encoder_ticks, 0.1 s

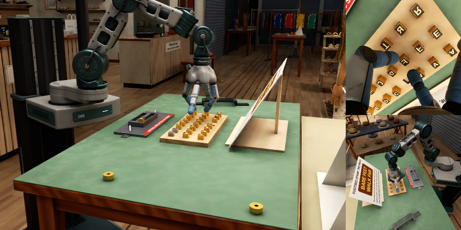R joints -3 -40 24 99 0 57 19, 514 284 68, 0 0 -100, 91 42 0, 27, tips 0 -23 157, 124 0 138, 0 23 157, -124 0 138. Torso joints 577. Base. Camera 1358 -717 400, -68 69 -27, 71 70 0
2009,1593,2317,3175,2044,2701,2259,27,0,-23,157,124,0,138,0,23,157,-124,0,138,577,0,0,2048

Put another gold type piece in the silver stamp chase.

1957,1641,2396,3052,2046,2740,2262,28,0,-24,157,124,0,138,0,23,157,-124,0,138,577,0,0,2048
